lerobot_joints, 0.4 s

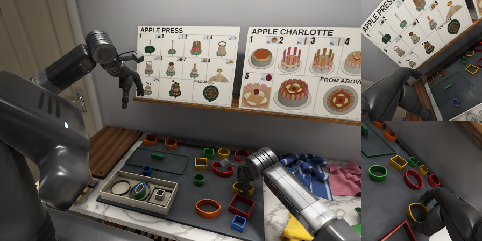R joints 66 55 -62 101 57 -66 32, 551 -265 904, 0 0 -100, 98 20 0, 47, tips 15 15 124, 24 76 125, 6 77 125, -10 40 65, -21 39 59. L joints 112 32 -71 84 74 -97 49, 554 151 1205, 0 0 -100, -100 0 0, 96, tips 15 12 123, 23 -106 124, 6 -106 125, -10 -40 66, -21 -39 60. Torso joints 268. Base. Camera -76 -231 1505, 83 27 -48, 30 -95 -2
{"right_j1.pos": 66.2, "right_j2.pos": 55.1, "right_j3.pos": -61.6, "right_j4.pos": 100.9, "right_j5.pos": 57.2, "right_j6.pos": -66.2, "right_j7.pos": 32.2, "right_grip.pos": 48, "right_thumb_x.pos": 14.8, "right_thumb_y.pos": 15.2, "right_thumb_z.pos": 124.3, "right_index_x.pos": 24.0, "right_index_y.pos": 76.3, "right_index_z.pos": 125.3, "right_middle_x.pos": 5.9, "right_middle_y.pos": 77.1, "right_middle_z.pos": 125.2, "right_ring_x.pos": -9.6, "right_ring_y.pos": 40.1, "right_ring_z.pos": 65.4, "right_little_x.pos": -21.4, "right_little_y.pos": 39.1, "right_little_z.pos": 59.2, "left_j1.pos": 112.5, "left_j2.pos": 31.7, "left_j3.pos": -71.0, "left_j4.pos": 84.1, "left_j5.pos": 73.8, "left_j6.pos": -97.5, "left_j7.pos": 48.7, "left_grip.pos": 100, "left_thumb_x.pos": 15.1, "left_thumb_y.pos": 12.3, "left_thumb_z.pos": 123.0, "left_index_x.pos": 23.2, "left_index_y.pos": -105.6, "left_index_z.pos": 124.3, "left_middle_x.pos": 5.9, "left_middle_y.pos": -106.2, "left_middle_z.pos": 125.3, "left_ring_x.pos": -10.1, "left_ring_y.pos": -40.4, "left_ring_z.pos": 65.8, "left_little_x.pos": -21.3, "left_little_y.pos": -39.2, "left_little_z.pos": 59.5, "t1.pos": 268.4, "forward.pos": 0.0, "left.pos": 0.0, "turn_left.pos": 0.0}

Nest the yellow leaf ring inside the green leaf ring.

{"right_j1.pos": 70.2, "right_j2.pos": 54.8, "right_j3.pos": -59.6, "right_j4.pos": 101.9, "right_j5.pos": 60.4, "right_j6.pos": -71.3, "right_j7.pos": 31.3, "right_grip.pos": 31, "right_thumb_x.pos": 16.1, "right_thumb_y.pos": 34.6, "right_thumb_z.pos": 121.2, "right_index_x.pos": 22.8, "right_index_y.pos": 66.6, "right_index_z.pos": 124.4, "right_middle_x.pos": 5.9, "right_middle_y.pos": 67.0, "right_middle_z.pos": 123.1, "right_ring_x.pos": -9.6, "right_ring_y.pos": 40.1, "right_ring_z.pos": 60.2, "right_little_x.pos": -20.3, "right_little_y.pos": 40.2, "right_little_z.pos": 54.4, "left_j1.pos": 112.5, "left_j2.pos": 31.8, "left_j3.pos": -71.0, "left_j4.pos": 84.1, "left_j5.pos": 73.8, "left_j6.pos": -97.5, "left_j7.pos": 48.8, "left_grip.pos": 100, "left_thumb_x.pos": 15.1, "left_thumb_y.pos": 12.0, "left_thumb_z.pos": 123.1, "left_index_x.pos": 23.1, "left_index_y.pos": -105.7, "left_index_z.pos": 124.2, "left_middle_x.pos": 6.0, "left_middle_y.pos": -106.2, "left_middle_z.pos": 125.3, "left_ring_x.pos": -10.4, "left_ring_y.pos": -40.6, "left_ring_z.pos": 66.1, "left_little_x.pos": -21.0, "left_little_y.pos": -39.3, "left_little_z.pos": 59.5, "t1.pos": 268.4, "forward.pos": -0.1, "left.pos": -0.1, "turn_left.pos": 0.0}
